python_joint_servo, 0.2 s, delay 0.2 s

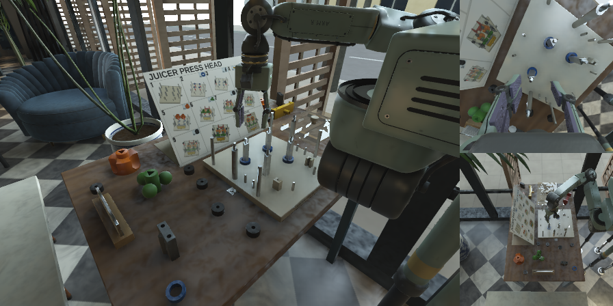R joints 86 109 -68 127 -63 95 -75, 555 -104 159, 1 -1 -100, -86 -50 0, 56. Torso joints 612. Base. Camera 162 317 422, 64 -55 -54, -66 -75 -1
arm.servo_j([1.505, 1.895, -1.194, 2.214, -1.096, 1.660, -1.306])
arm.gripper.move(0.056)
torso.move(0.612)
base.move(0.000, 0.000, 0.000)

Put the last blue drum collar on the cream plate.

arm.servo_j([1.303, 1.936, -1.126, 2.292, -1.009, 1.638, -1.007])
